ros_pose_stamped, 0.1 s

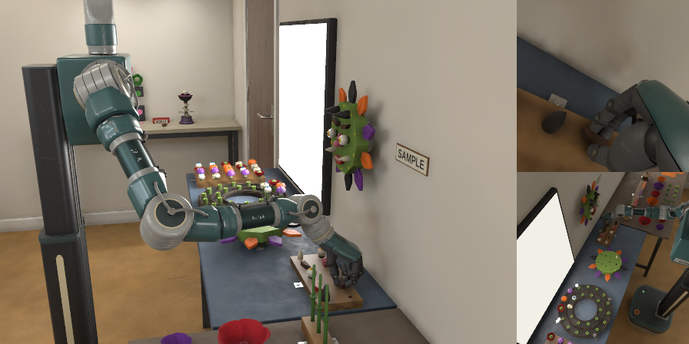R 601 -296 36, 0 0 -100, 99 -17 0, 9, tips 15 34 125, 24 58 126, 7 58 126, -10 40 66, -22 39 60. Base. Camera 198 -1295 626, 18 94 -28, 98 -19 -1
pose: {position: {x: 0.6015, y: -0.2958, z: 0.0359}, orientation: {x: -0.763, y: -0.646, z: 0.001, w: 0.003}}
gripper: {position: 0.0089}
thumb: {thumb_x: 0.0148, thumb_y: 0.0339, thumb_z: 0.1252}
index: {index_x: 0.0241, index_y: 0.0575, index_z: 0.1263}
middle: {middle_x: 0.0066, middle_y: 0.0581, middle_z: 0.1260}
ring: {ring_x: -0.0101, ring_y: 0.0401, ring_z: 0.0658}
little: {little_x: -0.0217, little_y: 0.0395, little_z: 0.0597}
base: {forward: 0.0000, left: 0.0000, turn_left: 0.000}

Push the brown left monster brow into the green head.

pose: {position: {x: 0.6012, y: -0.2955, z: 0.0383}, orientation: {x: -0.763, y: -0.646, z: 0.001, w: 0.003}}
gripper: {position: 0.0000}
thumb: {thumb_x: 0.0163, thumb_y: 0.0491, thumb_z: 0.1202}
index: {index_x: 0.0225, index_y: 0.0532, index_z: 0.1236}
middle: {middle_x: 0.0056, middle_y: 0.0543, middle_z: 0.1234}
ring: {ring_x: -0.0101, ring_y: 0.0401, ring_z: 0.0633}
little: {little_x: -0.0207, little_y: 0.0395, little_z: 0.0577}
base: {forward: 0.0000, left: 0.0001, turn_left: 0.000}
